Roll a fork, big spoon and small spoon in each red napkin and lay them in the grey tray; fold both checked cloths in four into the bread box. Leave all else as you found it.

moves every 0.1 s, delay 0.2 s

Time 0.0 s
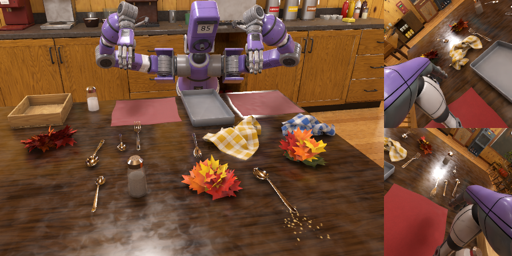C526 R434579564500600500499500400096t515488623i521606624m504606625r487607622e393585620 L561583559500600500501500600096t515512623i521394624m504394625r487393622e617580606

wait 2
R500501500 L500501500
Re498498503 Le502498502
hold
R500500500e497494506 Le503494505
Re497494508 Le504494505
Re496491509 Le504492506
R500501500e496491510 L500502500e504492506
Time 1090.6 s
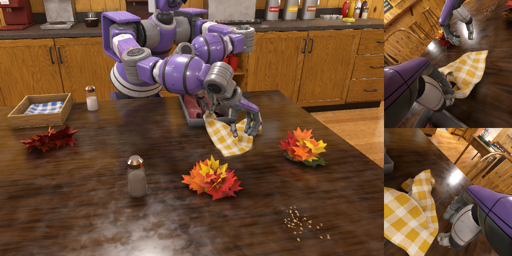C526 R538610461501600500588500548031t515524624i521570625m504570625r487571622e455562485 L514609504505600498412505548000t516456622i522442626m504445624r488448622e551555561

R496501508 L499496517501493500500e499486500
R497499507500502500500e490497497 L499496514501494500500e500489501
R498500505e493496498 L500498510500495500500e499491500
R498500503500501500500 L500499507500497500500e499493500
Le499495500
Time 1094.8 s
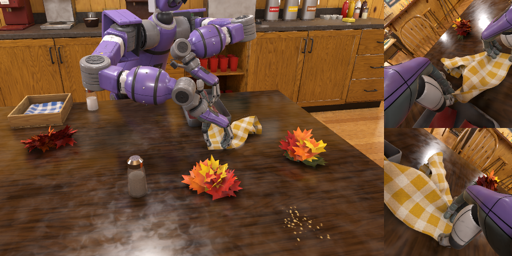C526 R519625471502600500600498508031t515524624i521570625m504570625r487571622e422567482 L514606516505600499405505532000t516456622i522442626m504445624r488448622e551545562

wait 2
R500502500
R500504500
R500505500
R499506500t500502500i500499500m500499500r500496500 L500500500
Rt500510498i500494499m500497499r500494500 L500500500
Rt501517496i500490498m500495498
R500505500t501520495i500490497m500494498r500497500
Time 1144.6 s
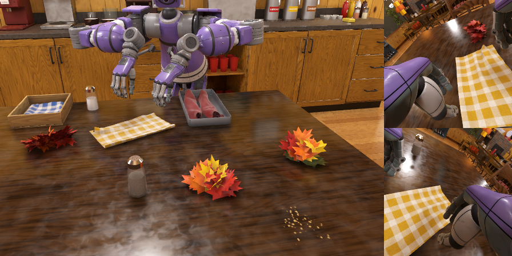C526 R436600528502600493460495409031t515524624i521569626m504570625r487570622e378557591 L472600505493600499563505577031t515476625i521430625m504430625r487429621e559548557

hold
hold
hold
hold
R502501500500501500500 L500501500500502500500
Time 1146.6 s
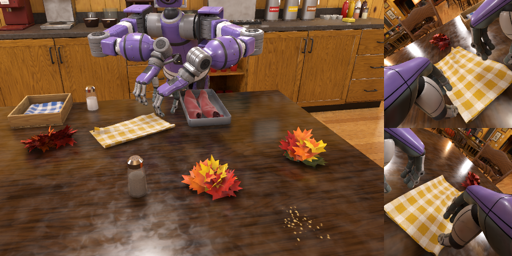C526 R456610531502599490433494426031t515524624i521569626m504570625r487570622e401562579 L475610504491599505593506536031t515476625i521430625m504430625r487429621e559557556

hold
hold
R500502500 L500502502
R501506500 L499506503
R501512501501499500500 L498512505499500500500
R501515501501498500500 L498515506499500499500
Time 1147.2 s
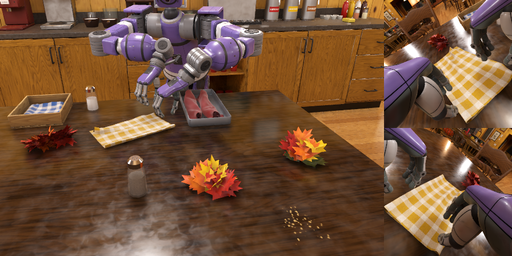C526 R457610531502599490433494426031t515524624i521569626m504570625r487570622e402562578 L475610505491599506594506534031t515476625i521430625m504430625r487429621e558558556

R501517501501498500500 L498517507499500499500
R501517501501498500500 L498517506e500502500
R501516501 L499516503e498502499
R500514500 L500513501e499504500
R500510500 L500511501
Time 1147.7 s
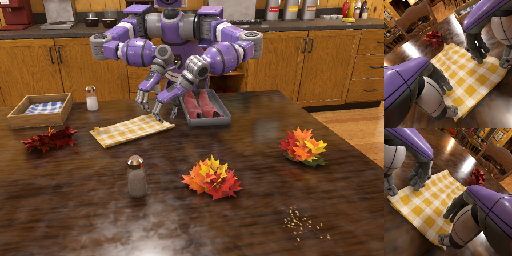C526 R458618532502600492435495424031t515524624i521569626m504570625r487570622e402566579 L474618508492600505594505534031t515476625i521430625m504430625r487429621e559560556

R500509500 L500509500
R500506500 L500505499
R500504500 L500504500
hold
hold
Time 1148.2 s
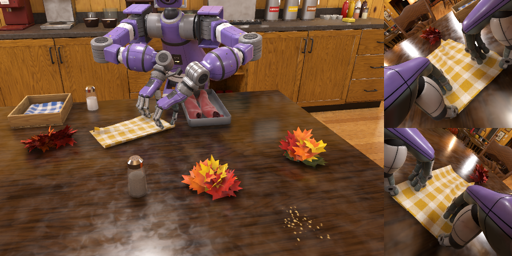C526 R458624532502600492435495424031t515524624i521569626m504570625r487570622e402569580 L474623508492600505594506534031t515476625i521430625m504430625r487429621e558562556

R500500500
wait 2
R500501500 L500501500
R500502500 L500502500
R500503500 L500503500
R500503500 L500503500
R500503500e501498499 L500503500
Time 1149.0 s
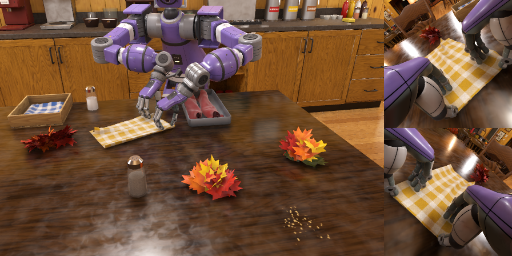C526 R458624532502600492435495424031t515524624i521569626m504570625r487570622e402569580 L474624508492600505594506534031t515476625i521430625m504430625r487429621e558562556

hold
hold
hold
R500501500 L500503500t501500500
R500503499 L500504500
R500504499
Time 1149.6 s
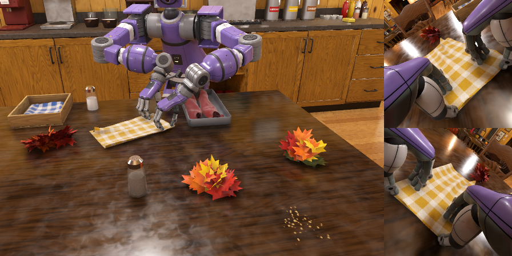C526 R458625532502600492435495424031t515524624i521569626m504570625r487570622e402569579 L474625508492600505594506534031t515476625i521430625m504430625r487429621e558563556

R500505500
Rt500502500i500497499r500496500 L500505500t500497500i500501500r500505500
R500504500t501507499i499494499m500499500r500493500 L500505500500500500500t500491498i500504499m500502499r500506500
Rt501512497i499492498m500497499 Lt501486497i500507499m500504499
Rt501514497i500493498m500496499 Lt501486496i500507498m500504499
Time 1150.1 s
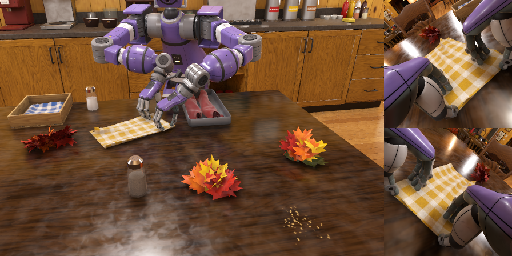C526 R458626532502600492435495424030t515524624i521568625m504570625r487568622e402569580 L474625508492600505594505534030t515476624i521431625m504430625r487432621e558563556

Rt501515496i500492498m500495499r500498500 Lt502485496i500508498m500505499r500502500
L499503501t501491497r500502500
R500504500500500500500m500496500r500498500 Lt500497500i500503500r500502500
Rt500500501i500499500r500497500 L500503500t499503502i500500501m500501501r500503500
R501504501t500497502i500500501m500498501 L501504500t499506502i500498501
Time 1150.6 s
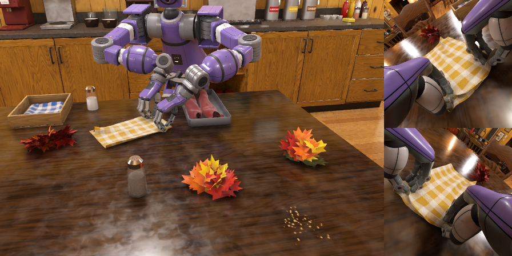C526 R458626531502600491435495424006t516541620i521558623m504566624r487563622e402569579 L474626508492600504594506534003t517456619i521441623m504436623r488437621e558563556

R501504501t499495502i500501501r500498500 Lt499506502i500498501r500503500
Rt499494502r500498500 L501505500t499507502i500498501
Ri500501501r500498500 Lt499507503i500498501
Rt500497501i500502501m500499501 Li500498501
Rt500496501i500503501m500500501r500502500 Lt499508503i500497501m500498502r500498500
Rt500497501i500502500m500502501r500503500 Lt499510503m500499502r500496500
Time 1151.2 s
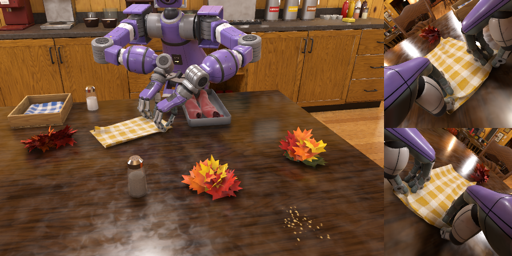C526 R458626531502600491435494424011t515535623i521559624m504564624r487559621e403570579 L473626508492600504594506534007t516460621i521440624m504438624r488441621e558564556

Rt499495502i500504501m500499502r500506500 Lt499512503
Rt499498501i500501500m500497501r500502500 Lt499507502m500498501r500501500
Rt500504499i500497499m500500501r500497500 Lt500499500i500503499m500499500r500504500
Rt501513496i500491497m500498499r500495500 Lt500493498i500507498m500501499
Rt501515495i500491497m500498499r500496500 L502506501t501490497i500508498m500503499
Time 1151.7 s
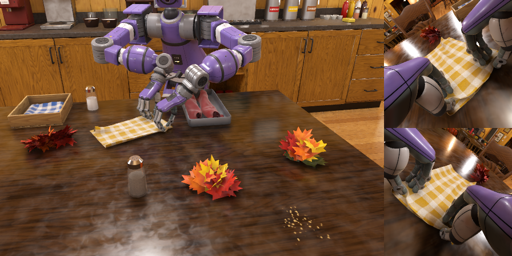C526 R458626531502600491435494424013t515534624i521561625m504563625r487563621e403569579 L473626508492600504594506534010t516462622i521437625m504438624r488438621e557563556

Rt501514495i500492498m500496499 L501505501t501488496i500508498m500504499
Rt501513495 Lt501490496i500506498r500501500
Rt501513495i499492498 L501505500t501489496i499507498m500504500
Rt501513495i499491497m500496500r500498500 Lr500501500
R500505501t501514495 Lr500501500
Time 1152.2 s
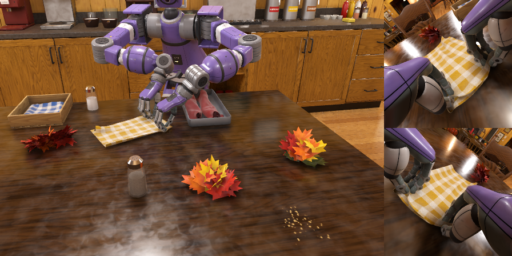C526 R458626531502600491435494424004t516541622i521557624m504561624r487558621e403570579 L473626508492600504594506534001t516457621i521443624m504439624r488442621e558563556

Ri500490496r500498500 Lt501488495i500509497m500505499r500502500
Rt501514494m500496499r500498500
Rt501515494i499489496r500498500
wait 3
Rr500498500
hold
hold
R500504500
R500502500 L501504500
R499500500 L501502500
R499498500 L501499500501500499500t501487495r500501500
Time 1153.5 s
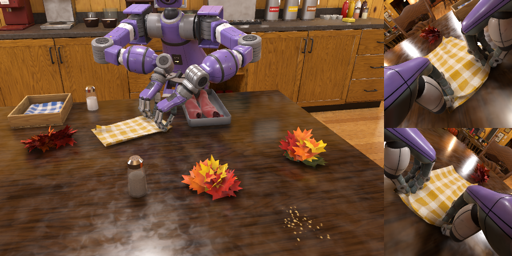C526 R458626531502600491435494424002t516541622i520557625m504558623r487556622e403570579 L473626508492600504594506534001t516457622i521443624m504440624r488444621e558564556

R499495500i500488496 L501496500
R499492500 L500493500
R499490499m500497499 L499491499500500499500i499510497m500505499
R499490499501500500500t501516494 L498490499
R498489498r500499500 L497488498t501486494r500501500
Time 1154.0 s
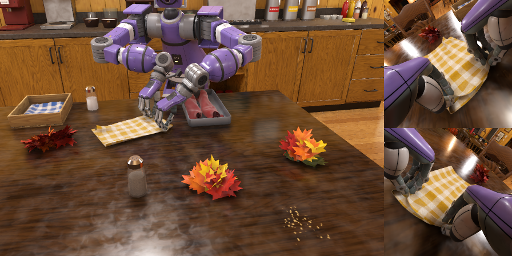C526 R458624531502600492435495424001t516541623i521557625m504558623r487554622e402569579 L474625508493600505594505534000t516457622i521442625m504441624r488445621e558563556

R496486497 L496485497i500511496m501505498
R494483497i499487495m500496499 L495483496
R494482496e494487500 L494482496r500501500
R495483496r500499500 L494483496t501485494
R495485496t502516493 L495485497
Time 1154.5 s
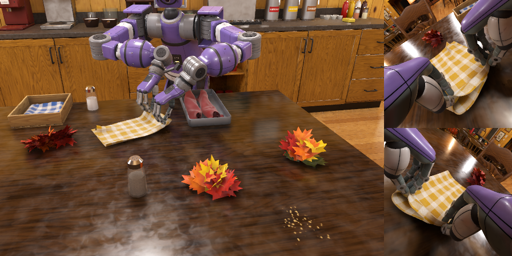C526 R456617530502600492435495424001t516542623i521557625m504558624r487554622e401565579 L472617507494600505594504534000t516457622i521443625m504442625r488446621e556560555

R496489498 L496489498
R498493498 L498493498
R499497499 Lm500505498
hold
hold
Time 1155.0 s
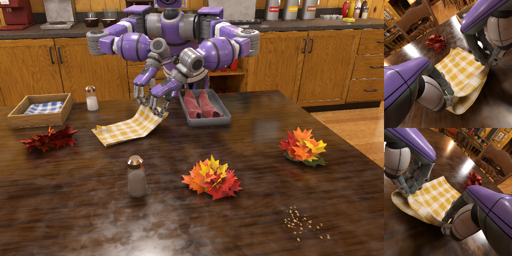C526 R454610529502600492435496424001t516541623i521557625m504558624r487553622e399561579 L469611505494600505594504534000t516457622i521442625m505442625r488447621e554557554

hold
R499498499 L499497500
R498494499 L498494499e498494499
R497488498 L496488497e496492498
R496484497 L494484496e494492497
R494481496 L493480496e492491496
